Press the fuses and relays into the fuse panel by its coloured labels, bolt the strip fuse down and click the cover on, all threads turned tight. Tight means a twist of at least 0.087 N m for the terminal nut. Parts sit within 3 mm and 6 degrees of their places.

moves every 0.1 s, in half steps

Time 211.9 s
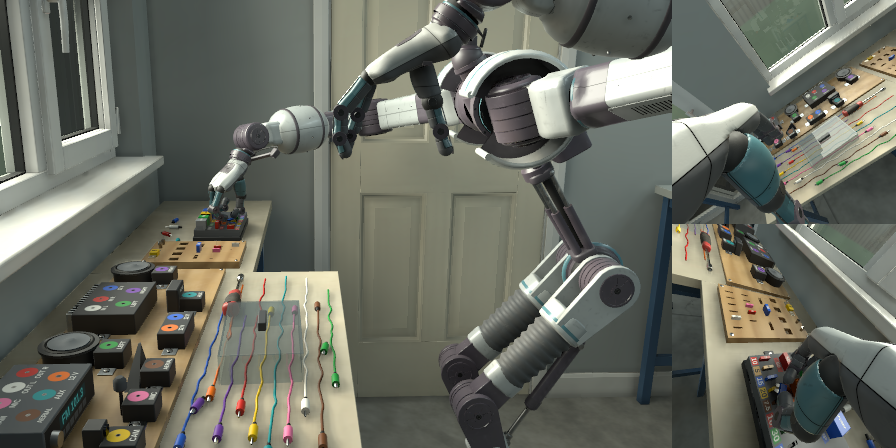C514 R423610691500600499437499423004t524541633i526575635m508554593e528546779 L521530479500600500600500500119t522514652i530370654m506370654e659496478

Rt500503500i501495500
Rt500499499i500499499m500500499
Rt500501498i500497498m500500497
R502502500t501503497i501497497m500499496
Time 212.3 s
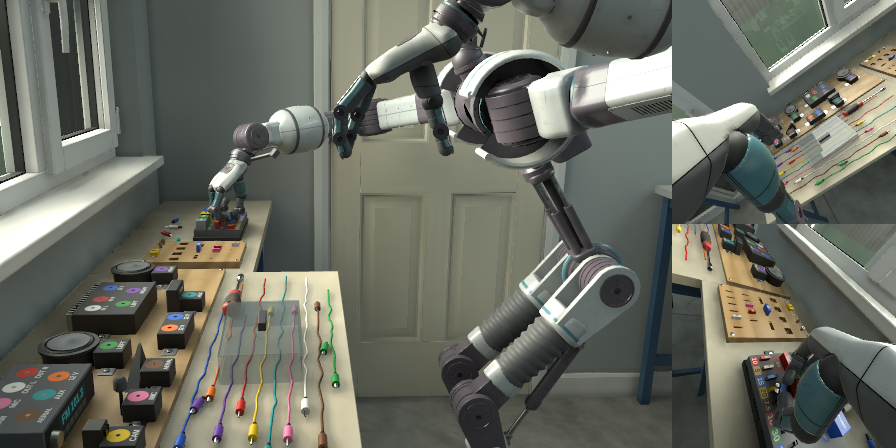C514 R423610691501600499437500423003t524540633i527573635m508554592e528546779 L521530479500600500600500500119t522514652i530370654m506370654e659496478

R500496500t500503499i500498499m500500496
R500488500t500504499i500497499m500500496e498488502
R500480500t500502500i500498500m501500496
R500478500m501500496
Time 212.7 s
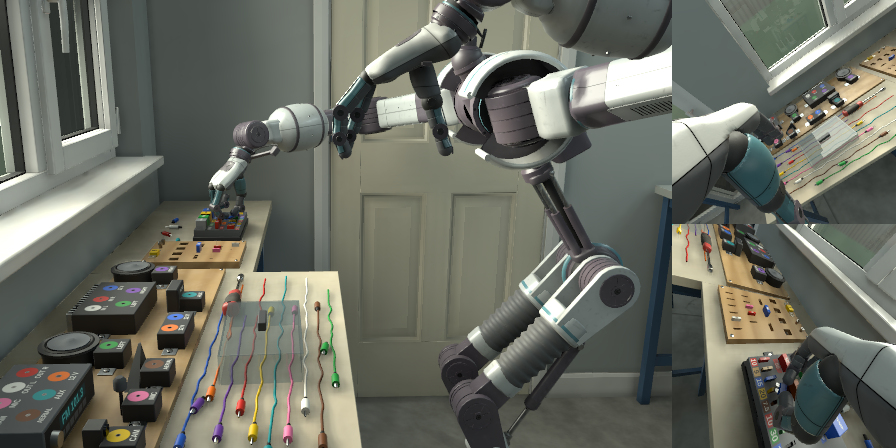C514 R423608691501600499437500423003t524540633i527574636m508554587e528545779 L521530480501600500600499500119t522514652i530370654m506370654e659496478

Rt501502499
R500496500
R500500500
hold
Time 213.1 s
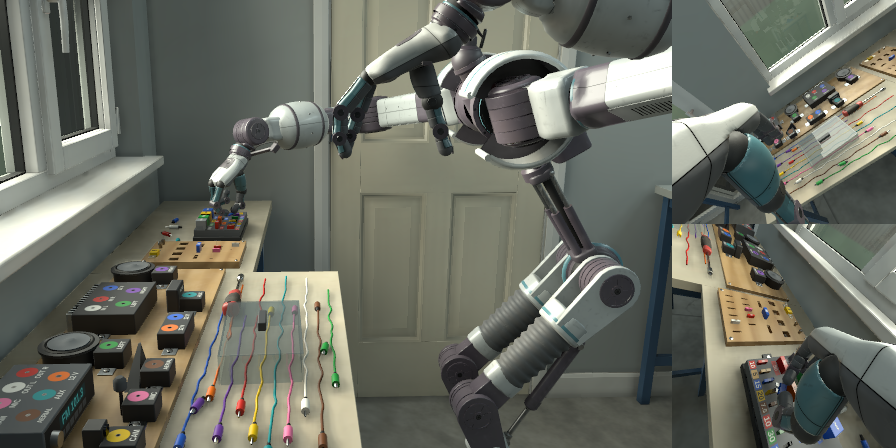C514 R423606691501600499437500423003t524540633i527573636m509554584e528544779 L521530479500600500600500500119t522514652i530370654m506370654e659496478

R498496498500502500500
R497484484500512500500
R494474466500524500500
R487482445500540500500
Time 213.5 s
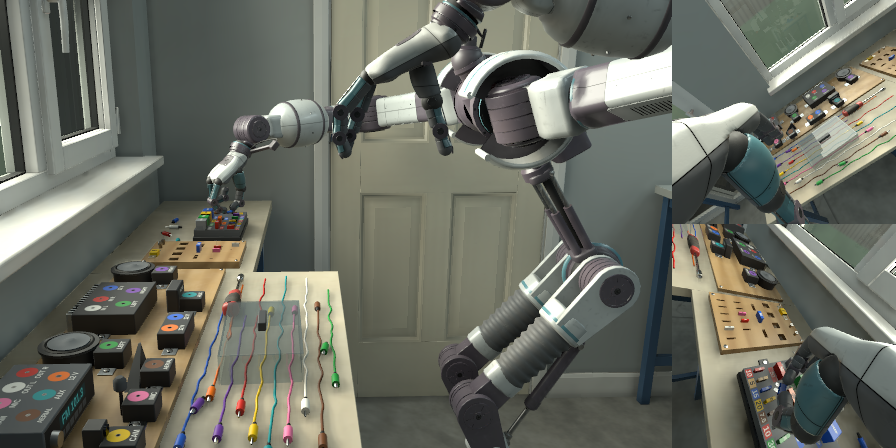C514 R422603687501600499430500429003t525540633i527573636m509554584e527543779 L521530480500600500600500500119t522514652i530370654m506370654e659496478

R484496429500552500500i501497498m500500501e464518472
R481502421502558500500t500503499m499500500e448524459
R477502414502562502500m500501499e435524446
R473504410500566502500t500504498i500496498m500501497e424526431
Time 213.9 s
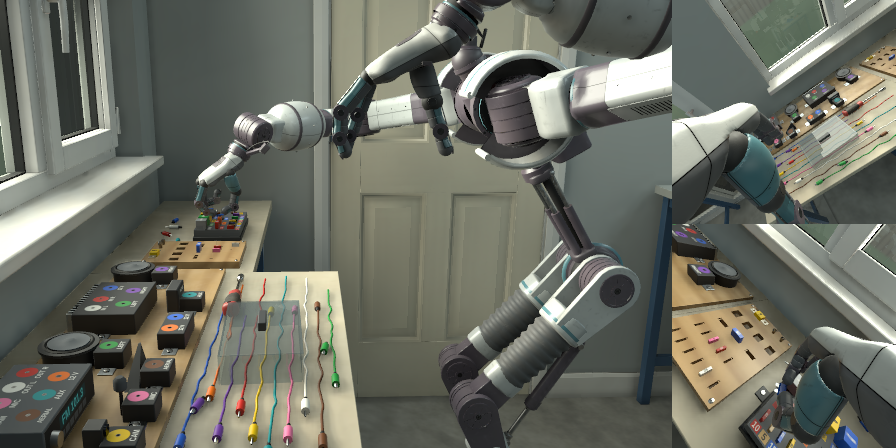C514 R418603671501600499407501463003t524540633i527573635m509554584e516547770 L521530480501600500600499500119t522514652i530370654m506370654e659496478

R470506408500570502500t500505498e413532410
R464510406502572502500m500500497e405534390
R460512405502572502500m500500497e404532374
R458514405502570500500e406528360
